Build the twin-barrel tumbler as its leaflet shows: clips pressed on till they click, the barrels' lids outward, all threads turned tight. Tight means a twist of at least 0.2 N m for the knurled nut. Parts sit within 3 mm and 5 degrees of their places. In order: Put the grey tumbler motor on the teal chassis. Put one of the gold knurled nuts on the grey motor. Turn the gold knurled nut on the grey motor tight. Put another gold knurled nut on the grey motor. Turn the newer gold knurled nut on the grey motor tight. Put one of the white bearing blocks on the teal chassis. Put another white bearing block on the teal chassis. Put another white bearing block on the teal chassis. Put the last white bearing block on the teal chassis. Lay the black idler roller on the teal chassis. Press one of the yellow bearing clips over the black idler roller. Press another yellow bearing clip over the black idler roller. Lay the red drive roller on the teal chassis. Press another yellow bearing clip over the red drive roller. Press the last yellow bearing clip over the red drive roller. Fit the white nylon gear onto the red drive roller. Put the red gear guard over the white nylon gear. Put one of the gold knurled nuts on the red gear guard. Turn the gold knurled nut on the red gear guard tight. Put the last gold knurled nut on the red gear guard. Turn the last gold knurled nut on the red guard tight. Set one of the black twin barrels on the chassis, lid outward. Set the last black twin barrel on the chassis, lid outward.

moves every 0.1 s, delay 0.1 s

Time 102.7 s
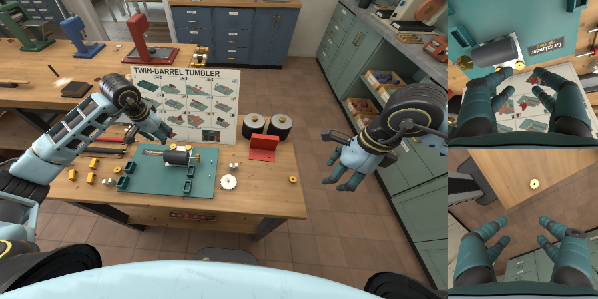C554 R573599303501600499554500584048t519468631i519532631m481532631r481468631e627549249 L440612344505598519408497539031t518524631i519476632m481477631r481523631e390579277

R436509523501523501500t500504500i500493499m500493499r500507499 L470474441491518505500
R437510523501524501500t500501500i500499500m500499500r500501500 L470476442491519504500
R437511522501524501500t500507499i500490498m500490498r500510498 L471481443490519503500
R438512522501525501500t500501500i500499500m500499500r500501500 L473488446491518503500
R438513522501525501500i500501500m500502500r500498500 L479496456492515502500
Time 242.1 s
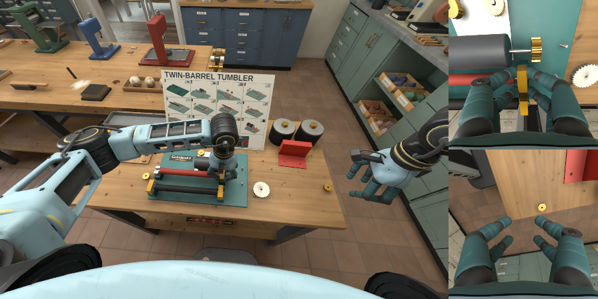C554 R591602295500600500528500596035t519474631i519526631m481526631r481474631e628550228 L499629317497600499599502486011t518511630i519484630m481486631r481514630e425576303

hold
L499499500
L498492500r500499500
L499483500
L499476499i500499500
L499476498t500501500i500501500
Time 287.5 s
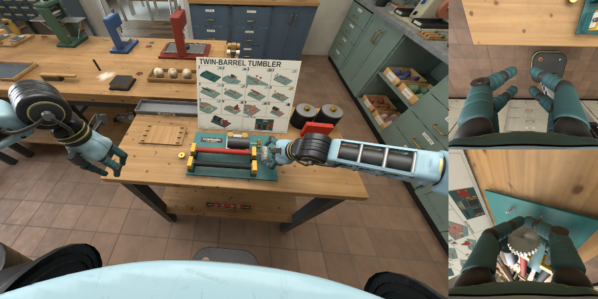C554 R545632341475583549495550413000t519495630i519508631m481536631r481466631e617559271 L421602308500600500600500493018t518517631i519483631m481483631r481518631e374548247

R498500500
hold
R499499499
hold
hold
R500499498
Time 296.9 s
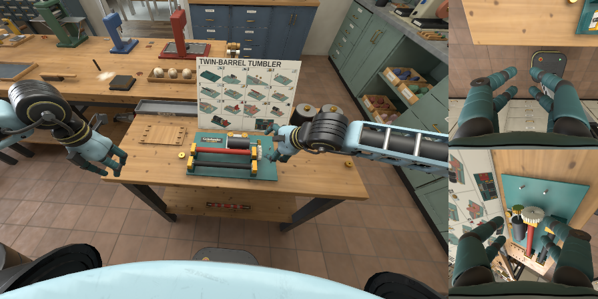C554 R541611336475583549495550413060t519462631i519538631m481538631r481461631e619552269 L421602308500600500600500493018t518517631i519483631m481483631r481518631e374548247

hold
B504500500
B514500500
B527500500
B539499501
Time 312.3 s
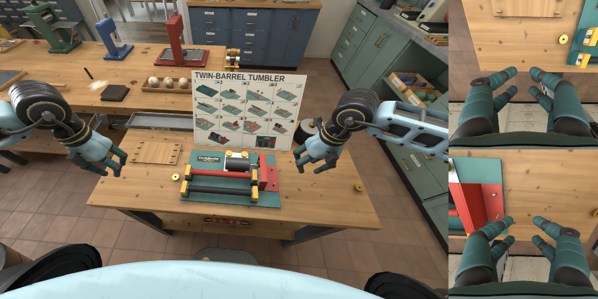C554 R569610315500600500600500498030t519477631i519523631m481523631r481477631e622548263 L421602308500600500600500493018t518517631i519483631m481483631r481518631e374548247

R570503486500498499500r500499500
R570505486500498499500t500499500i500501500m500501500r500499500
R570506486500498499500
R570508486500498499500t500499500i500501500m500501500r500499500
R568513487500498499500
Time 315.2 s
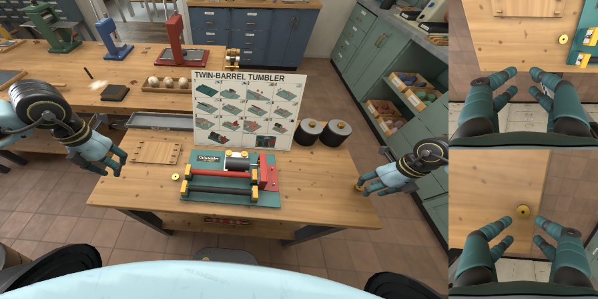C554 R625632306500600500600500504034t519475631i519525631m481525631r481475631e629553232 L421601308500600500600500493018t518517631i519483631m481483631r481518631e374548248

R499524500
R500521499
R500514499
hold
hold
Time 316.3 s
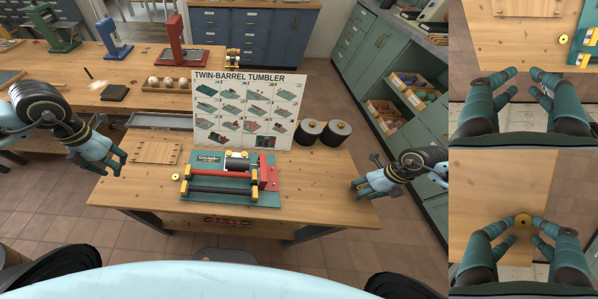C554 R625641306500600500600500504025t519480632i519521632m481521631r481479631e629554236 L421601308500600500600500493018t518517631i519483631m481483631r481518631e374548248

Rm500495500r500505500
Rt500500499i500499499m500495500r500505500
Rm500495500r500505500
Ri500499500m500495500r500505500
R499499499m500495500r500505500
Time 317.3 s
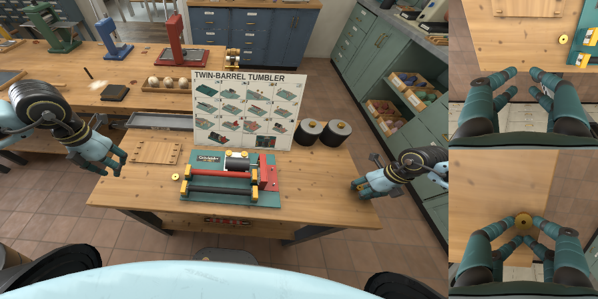C554 R625641306500600500600500504026t519480631i519522632m481507631r481492631e629554236 L421601308500600500600500493018t518517631i519483631m481483631r481518631e374548248

Rt500508498i500487496m500490495r500510495
R500498499t500509497i500486495m500488494r500512494
R500492499
R500484499t500509497i500486495m500488494
R499472499r500511495
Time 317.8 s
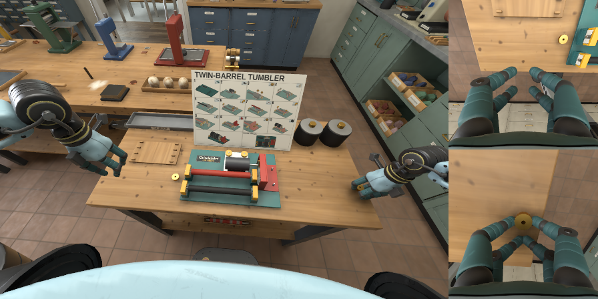C554 R625641306500600500600500504022t519482631i519519631m481505630r481494630e629554236 L421601308500600500600500493018t518517631i519483631m481483631r481518631e374548248

R499464499
R499465499
R500471499
R500482500
hold
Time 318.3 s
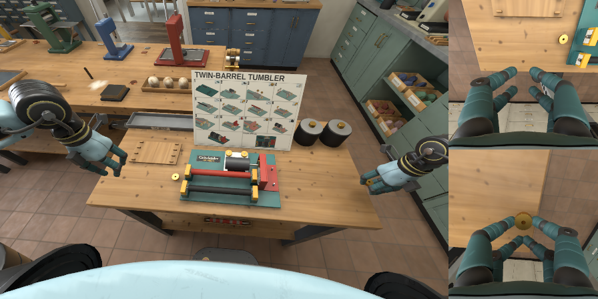C554 R625628306500600501600500504022t519482631i519519631m481505630r481494630e629552232 L421601308500600500600500493018t518517631i519483631m481483631r481518631e374548248

hold
hold
R494493499500496500500
R486486499500492500500
R471476500500484500500
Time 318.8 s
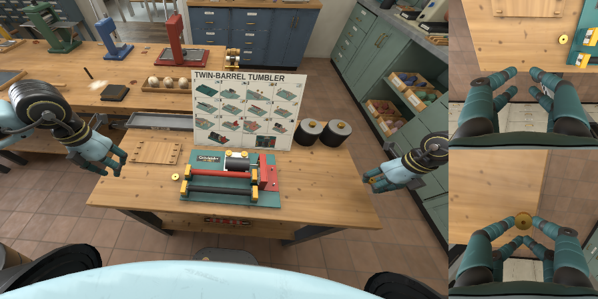C554 R624626306500600500600500505022t519482631i519519631m481505630r481494630e629552231 L421601308500600500600500493018t518517631i519483631m481483631r481518631e374548248

R457472501500477500500
R443475502500472500500
R435483502500470501500
R430491502500469501500
R428495502500469501500
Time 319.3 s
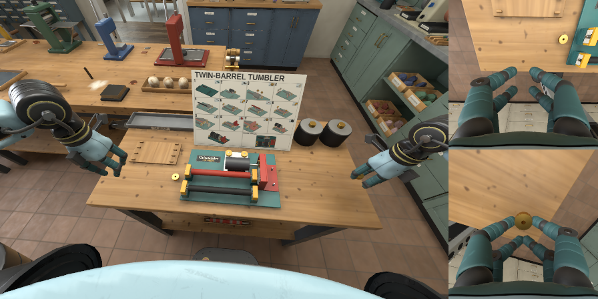C554 R607616307500600501593499536022t519482631i519519631m481505630r481494630e629552234 L421601308500600500600500493018t518517631i519483631m481483631r481518631e374548248

R427497502500469501500
R426498502501468501500
R426499502501468501500e490498551
R427501502501467501500
R430506502501468501500
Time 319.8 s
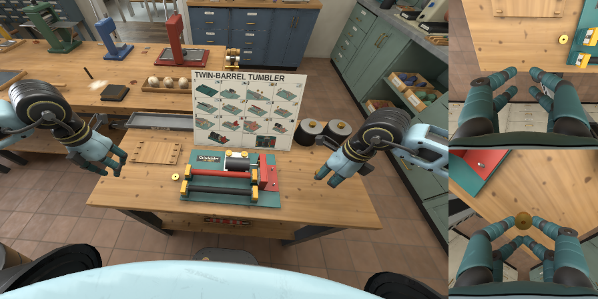C554 R576615308500600501568499573022t519482631i519519631m481505630r481494630e627552250 L421601308500600500600500493018t518517631i519483631m481483631r481518631e374548248

R436511501500470501500
R453517500500477501500
R471519500500485501500
R487515499
hold
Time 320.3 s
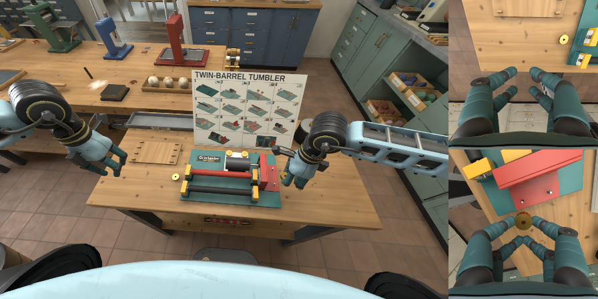C554 R553620309499600501535499594022t519482631i519519631m481505630r481494630e619553269 L421602308500600500600500493018t518517631i519483631m481483631r481518631e374548247

hold
hold
hold
hold
hold
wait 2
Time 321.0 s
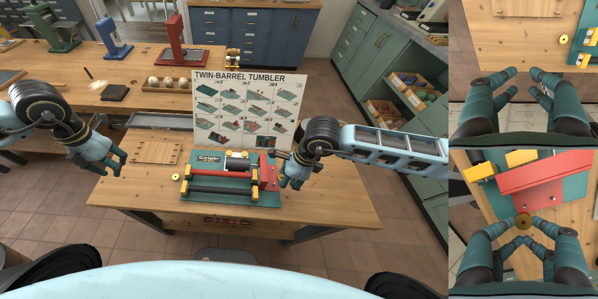C554 R552622309499600501533499594022t519482631i519519631m481505630r481494630e618554270 L421601308500600500600500493018t518517631i519483631m481483631r481518631e374548247

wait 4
R499508500
R498516502
R496522503
R496523503
R497518501
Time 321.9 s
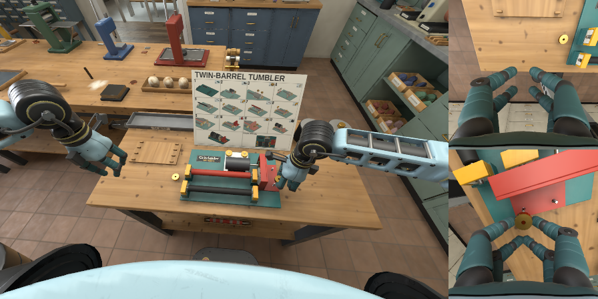C554 R551627310499600501533500594022t519482631i519519631m481505630r481494630e617556271 L421601308500600500600500493018t518517631i519483631m481483631r481518631e374548247

R499512500
R500507499
R500505499
R500504499
R500503499
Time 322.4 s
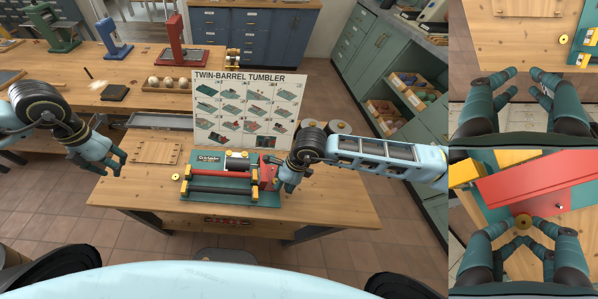C554 R550632310499600501533499594022t519482631i519519631m481505630r481494630e616558273 L421601308500600500600500493018t518517631i519483631m481483631r481518631e374548247

R500503499
R501504499
R501508499
R501511499
hold
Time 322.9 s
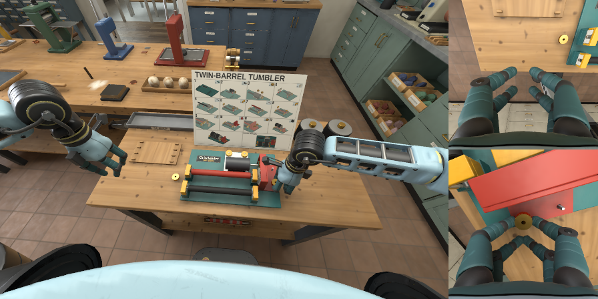C554 R550635310499600501533499594021t519482631i519519631m481505630r481494630e616559273 L421601308500600500600500493018t518517631i519483631m481483631r481518631e374548247

hold
R500501499
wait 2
Rt500505498i500493498m500494497r500506497
Rt500499500i500499500m500501500r500501500
Rt500498500i500502500m500502500r500498500
Rt500496500i500504500m500504500r500496500
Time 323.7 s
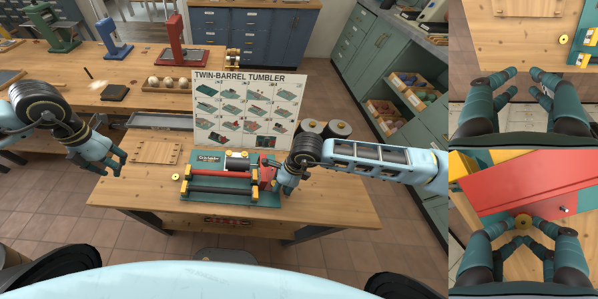C554 R550636310499600501533499594023t519481631i519520631m481506631r481493630e615560273 L421601308500600500600500493018t518517631i519483631m481483631r481518631e374548247

R501500499t500494500i500506500m500511500r500488500
Rm500514500r500487500
Rt500500501i500501500r500489501
Rt500503500i500497500
R496499501
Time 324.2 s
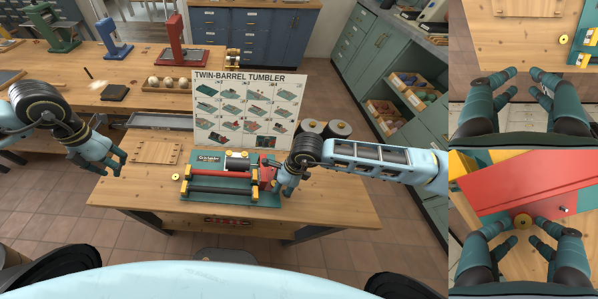C554 R550636310499600501533499594034t519475631i519525631m481519631r481481631e615560273 L421601308500600500600500493018t518517631i519483631m481483631r481518631e374548247

R488499504500500499500
R493498499499500498500i500499500r500499500
R511499486
R524499484
R526500497
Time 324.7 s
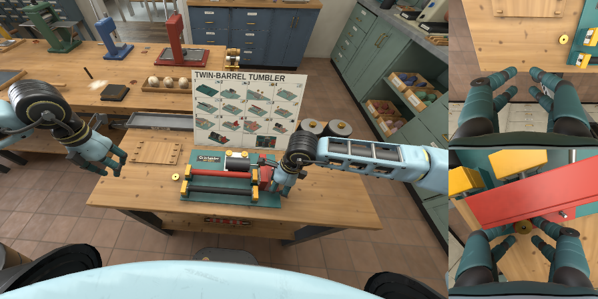C554 R549636309500600500533500594028t519478631i519522631m481522631r481478631e614560274 L421602308500600500600500493018t518517631i519483631m481483631r481518631e374548247

R509500513
R484500524e482499525
R470500517
R470499499
R490499484t501507499
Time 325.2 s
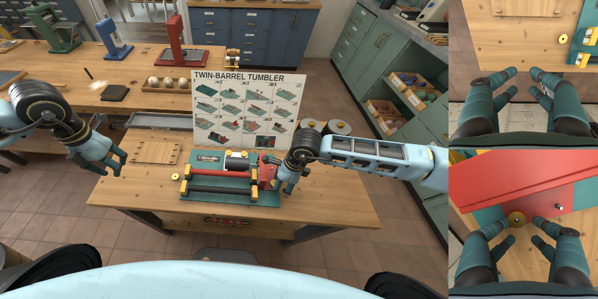C554 R550636313500600500533500594034t518472632i519522631m481522631r481478631e613560277 L421601308500600500600500493018t518517631i519483631m481483631r481518631e373548248

R516499474
R531499481t500501500
R530500499
R510500515t500499500i500495499
R484500525 L500500500
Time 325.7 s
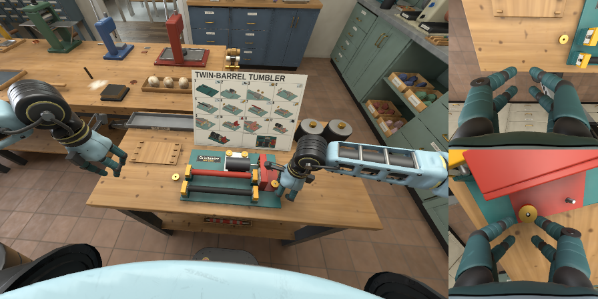C554 R554636307500600501533499594029t519479631i519524631m481522631r481478631e617559271 L421601308500600500600500493018t518517631i519483631m481483631r481518631e374548247

R469500517i500499500
R470499499
R490500484t500507499
R517500474
R531500481t500501500
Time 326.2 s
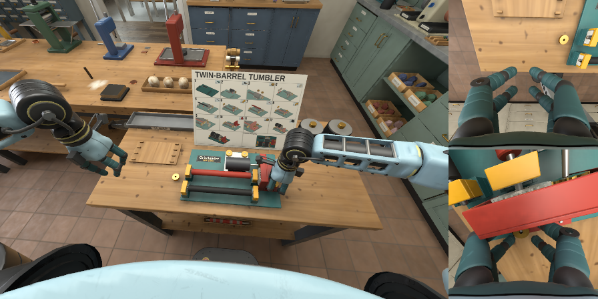C554 R547636311501600500533500594029t519477631i519522631m481522631r481478631e612560277 L421602308500600500600500493018t518517631i519483631m481483631r481518631e375548247

R530499499
R510500515
R484499525e482499525
R469500517
R470499499
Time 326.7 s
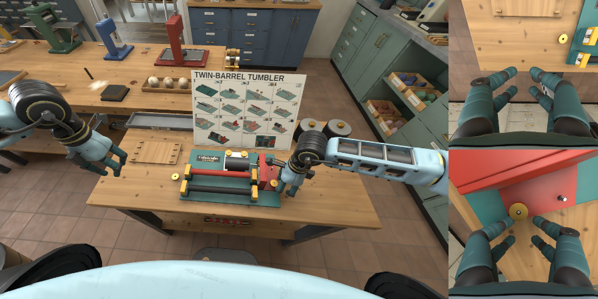C554 R553636312500600500533500594029t518477631i519522631m481522631r481478631e615560274 L421601308500600500600500493018t518517631i519483631m481483631r481518631e373548248

R490500484
R517500474t500503499
R532500481t500501500
R530500499
R510500515
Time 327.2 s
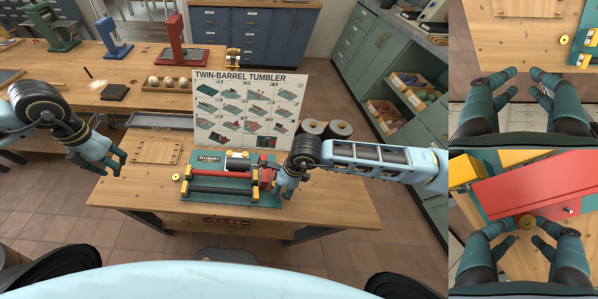C554 R551636307500600501533499594032t519478631i519526632m481522631r481478631e616559272 L421601308500600500600500493018t518517631i519483631m481483631r481518631e374548247

R483499525
R469500517
R470499499
R490500484
R517500474
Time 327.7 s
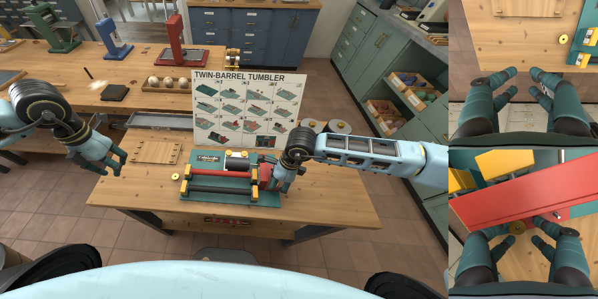C554 R547636313500600500533500594030t518476632i519522631m481522631r481478631e612560278 L421601308500600500600500493018t518517631i519483631m481483631r481518631e374548248

R531500481
R530499499
R510500515
R484500525e482498525
R469500517e478501529
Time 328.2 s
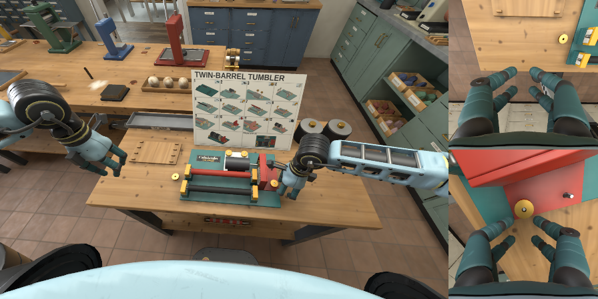C554 R554636310500600500533500594028t519478631i519523631m481522631r481478631e616559271 L421601308500600500600500493018t518517631i519483631m481483631r481518631e373548248

R470499499
R490499484
R517500474
R532499481
R530500499
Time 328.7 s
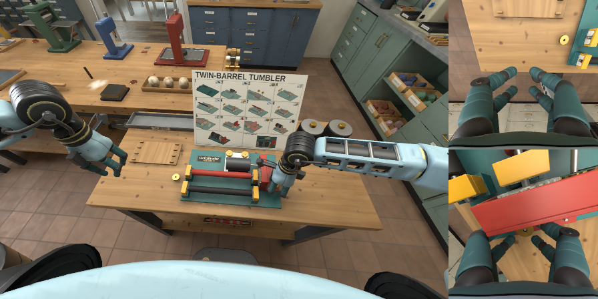C554 R548636309501600500533500594029t519478631i519523631m481522631r481478631e614560275 L421602308500600500600500493018t518517631i519483631m481483631r481518631e375548247

R510500515
R483500525
R469500517
R470499499
R490500484
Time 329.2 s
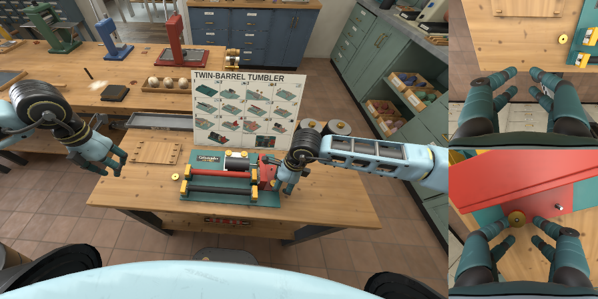C554 R550637313500600500533500595034t518472632i519522631m481522631r481478631e613560277 L421601308500600500600500493018t518517631i519483631m481483631r481518631e374548248

R517500474
R531499481
R530499499
R510500515i500495499
R484500525i500498499e482499525
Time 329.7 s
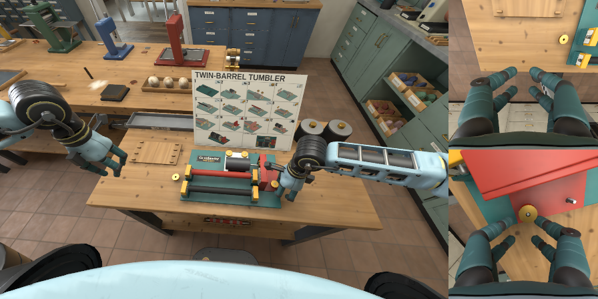C554 R554636307500600501533499594030t519478631i519524632m481522631r481478631e617559271 L421602308500600500600500493018t518517631i519483631m481483631r481518631e374548247

R469500518
R470499499
R490500484
R517500473
R532499481
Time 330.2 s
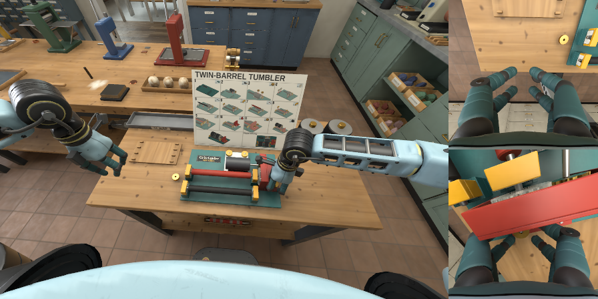C554 R547636311501600500533500594028t518478631i519522631m481522631r481478631e612559277 L421602308500600500600500493018t518517631i519483631m481483631r481518631e375548247

R530499499
R510500515
R483500526i500498500
R469500517
R470499499
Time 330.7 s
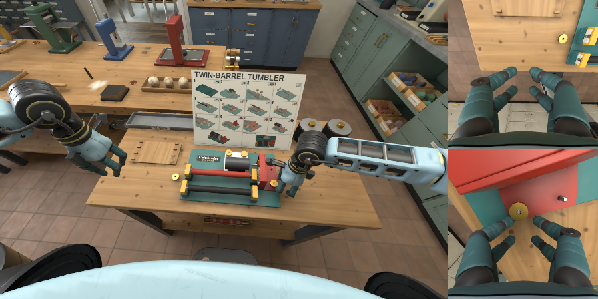C554 R553636312500600500533500594029t518477631i519522631m481522631r481478631e615559274 L421601308500600500600500493018t518517631i519483631m481483631r481518631e373548248

R490500483
R517500474
R532500481
R530500499
R510500515i500495499
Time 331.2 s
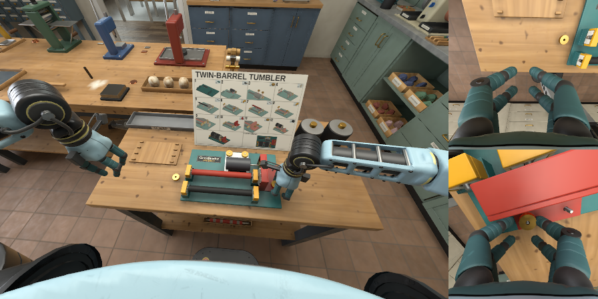C554 R551636307500600501533499594032t519478631i519526632m481522631r481478631e616559272 L421602308500600500600500493018t518517631i519483631m481483631r481518631e374548247

R483500525i500498500e482499525
R471500519
R476499504
R492499493
R507499488t500505499
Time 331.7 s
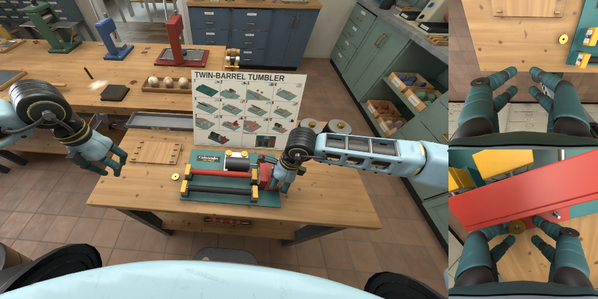C554 R548637314500600500533500594031t518475632i519522631m481522631r481478631e612559278 L421602308500600500600500493018t518517631i519483631m481483631r481518631e374548248

R513500489t500501500
hold
hold
hold
R500499500
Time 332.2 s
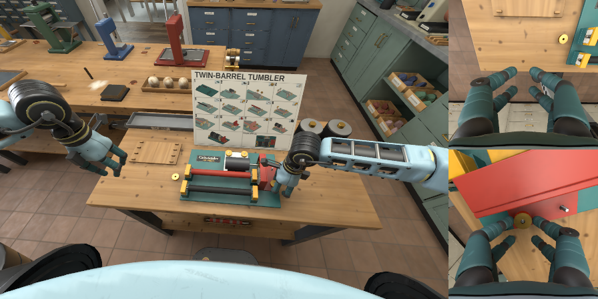C554 R550637310500600500533500594028t518478631i519522631m481522631r481478631e614559275 L421601308500600500600500493018t518517631i519483631m481483631r481518631e374548248

hold
hold
hold
R492500502
R487500503
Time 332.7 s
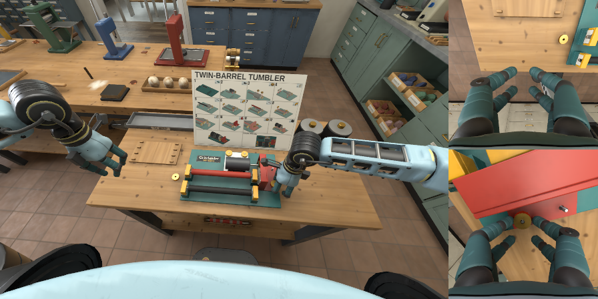C554 R550636310500600500533500594028t518478631i519522631m481522631r481478631e614559275 L421601308500600500600500493018t518517631i519483631m481483631r481518631e374548247

R500500492
R518500481
R527500488
R520500505
R496500520i500498499
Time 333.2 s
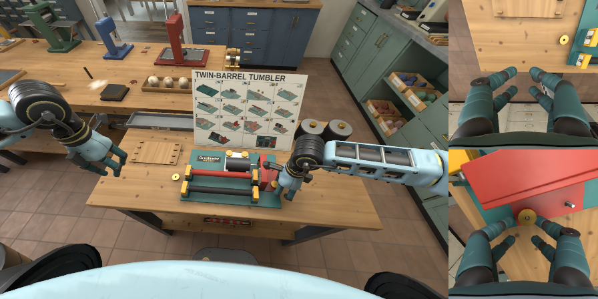C554 R553637307500600500533500594030t518478631i519524632m481522631r481478631e617559271 L421602308500600500600500493018t518517631i519483631m481483631r481518631e374548247

R475500524
R469500508
R477499491
R503499478t501506498
R526499475t500502499
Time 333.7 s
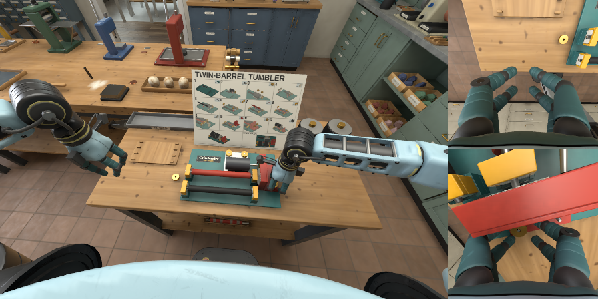C554 R547637312501600500533500594029t518477632i519522631m481522631r481478631e612560278 L421602308500600500600500493018t518517631i519483631m481483631r481518631e374548247

R532499490e519493476
R523500507t500499501e507495491
R497500521e489499515
R475500524t500499500e478501529
R469500508
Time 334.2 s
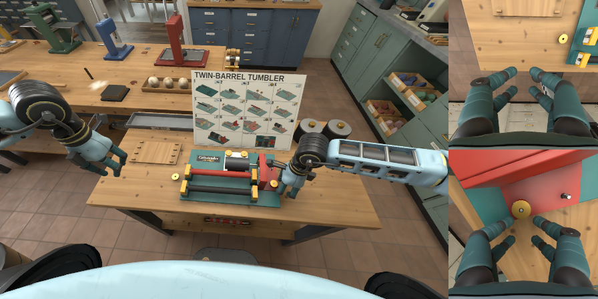C554 R554637311500600500533500594029t519478631i519523631m481522631r481478631e615559273 L421601308500600500600500493018t518517631i519483631m481483631r481518631e373548248

R477499491t501505499
R503500477t501506499
R526500475t500502500
R532499490
R523500507
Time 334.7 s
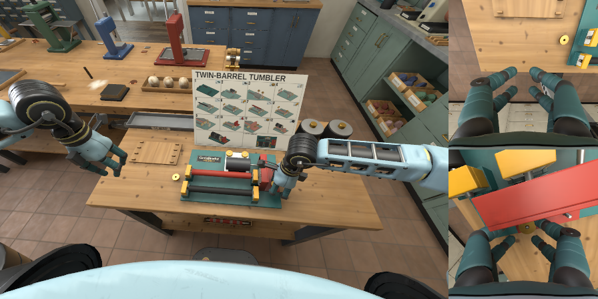C554 R550636308500600501533499594031t519478631i519526632m481522631r481478631e615559274 L421602308500600500600500493018t518517631i519483631m481483631r481518631e375548247

R497500521
R475500524
R469500508
R477499492
R503500478t501506499
